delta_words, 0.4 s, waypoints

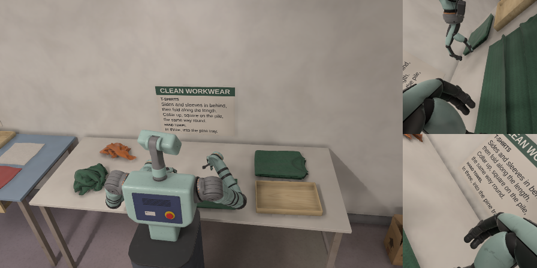R -21 1314 1605, -1 98 21, -24 -20 95, 40, tips 13 13 105, 18 65 105, 3 66 105. L -269 1311 1497, 8 98 18, -81 17 -57, 40, tips 13 -13 104, 18 -66 105, 3 -65 105. Base. Camera 1449, -3 55 83, 100 6 0

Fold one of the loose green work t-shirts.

R left 53 down 8 away 46 tipnear 8 ccw 8 tipright 1 open 1t500500500i500500500m500500500 L right 24 down 11 away 5 tipnear 6 cw 27 tipleft 5 open 1t500500500i500500500 B500500500
